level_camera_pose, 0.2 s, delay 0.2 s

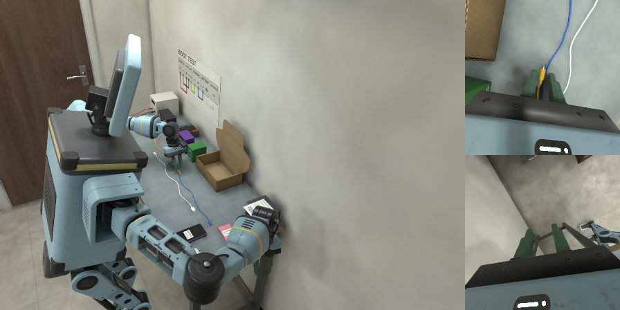R 177 941 659, 7 96 -26, -96 0 -28, 36. L -213 1024 1321, 20 94 -29, -82 0 -57, 22. Base. Camera 1907, 4 57 82, 100 -7 0
R544735415507596474404500472036 L447756580520594471418500443022 B500500500

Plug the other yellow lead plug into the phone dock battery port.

R544735415508596474404500472036 L446761581521594472421500439022
